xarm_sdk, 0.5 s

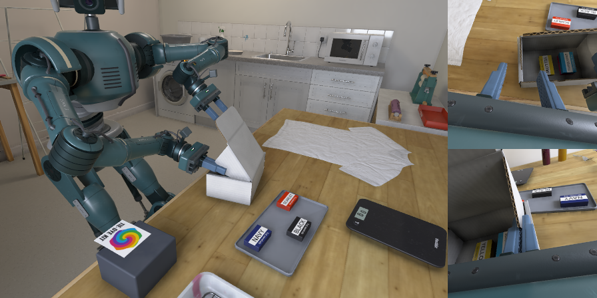R 526 -97 100, 97 0 -23, -1 -100 -1, 2. L 459 92 193, 74 1 -67, -17 -96 -20, 48. Base. Camera 755 -752 506, -30 85 -44, 94 34 3
right.set_servo_cartesian([525.9, -97.4, 100.1, -176.6, -76.9, -3.7])
right.set_gripper_position(17)
left.set_servo_cartesian([458.7, 91.8, 192.7, -163.2, -45.4, -22.0])
left.set_gripper_position(373)
base.move(0.0, 0.0, 0.0)

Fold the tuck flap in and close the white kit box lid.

right.set_servo_cartesian([526.0, -97.1, 100.1, -177.5, -77.1, -2.8])
right.set_gripper_position(31)
left.set_servo_cartesian([440.7, 88.5, 235.7, -146.3, -36.0, -47.6])
base.move(0.1, 0.0, 0.0)
